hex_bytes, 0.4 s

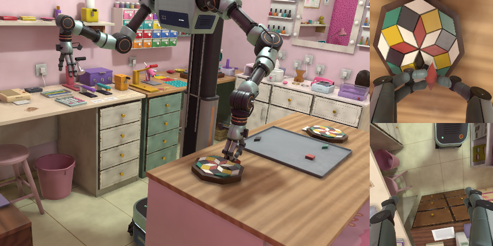R -555 388 1745, 0 100 0, 65 0 -76, 126, tips 0 -75 146, 12 74 147, -12 74 147. L 234 567 1241, 1 100 0, 61 0 79, 16, tips 0 18 130, 12 -15 131, -12 -15 131. Base. Camera 629, 3 33 94, 100 -8 0

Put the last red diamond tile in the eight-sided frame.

8128027F68008008000008008008008008008008008008007FC80E7FD800800800FD180080080080080080080080080089580A78A
